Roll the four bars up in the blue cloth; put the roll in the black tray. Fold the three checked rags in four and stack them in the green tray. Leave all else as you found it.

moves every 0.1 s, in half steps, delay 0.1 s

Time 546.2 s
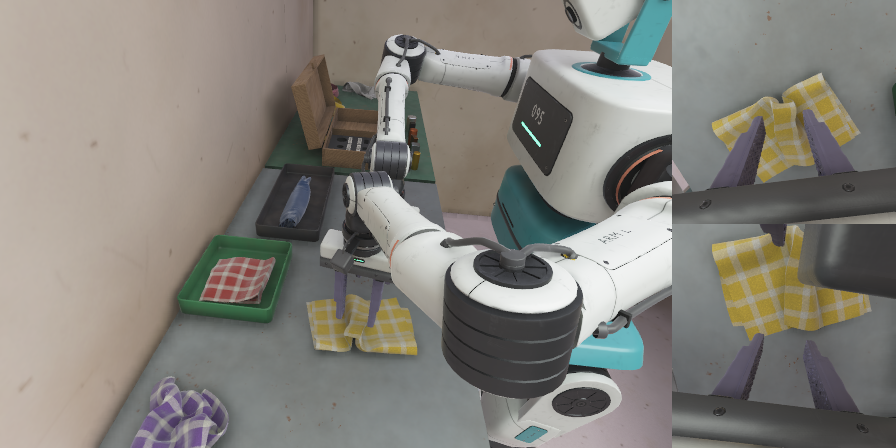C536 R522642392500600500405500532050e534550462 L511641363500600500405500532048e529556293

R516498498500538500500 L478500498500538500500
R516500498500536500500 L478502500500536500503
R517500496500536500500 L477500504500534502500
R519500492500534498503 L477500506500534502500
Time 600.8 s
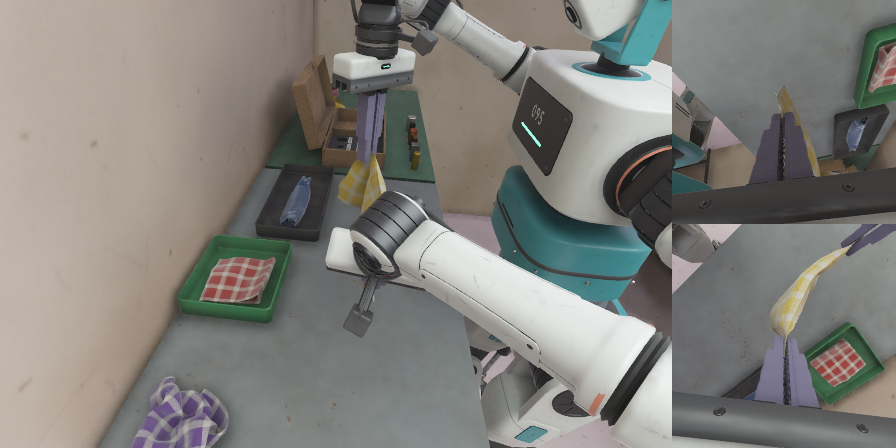C536 R513580401500600500417500444003e542524470 L516612358506582556402493520003e561551263

R515526506500536498500 L482494478475508505500
R516526504500538498500e505496511 L482494482477508506500
R516526504500538500500 L481494486479508506500
R518526504500538500500 L483496488479510506500
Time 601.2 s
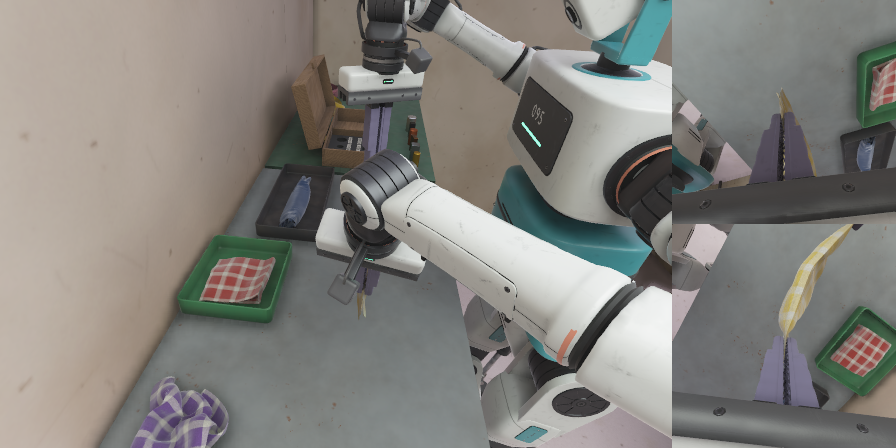C536 R517585402500600500405500469003e543524472 L512611353505591540404493527003e555546267

R518528504500538500500 L483498492479510506500
R518528502500538500500 L482498498481512506500
R518528502500540500500 L480500502483514506500
R520528502500540498500 L477502504485516506500e470480531
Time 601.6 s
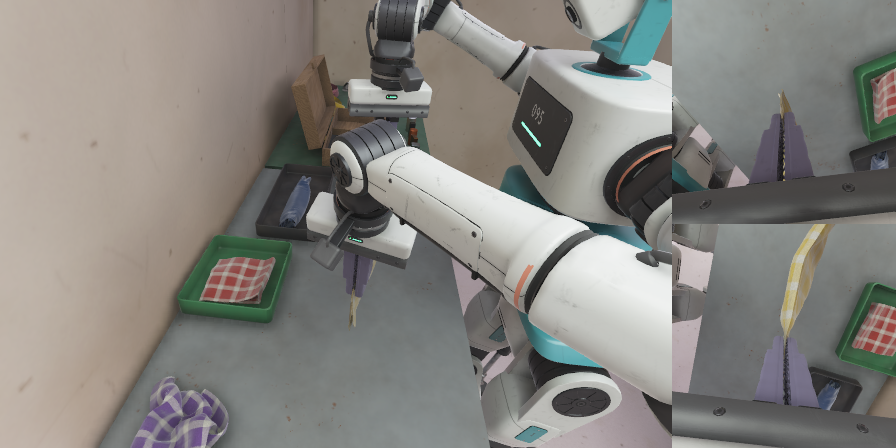C536 R520591403500600500400500498003e544524474 L508610351503597526407494535003e549542272

R520528500500538498500 L477502508485520506500e470478535
R522528498500538500500e504492500 L475502511485524506500
R525528495500538500500e504490498 L470504513485526506500
R527528491500538500500 L470506513487528505500
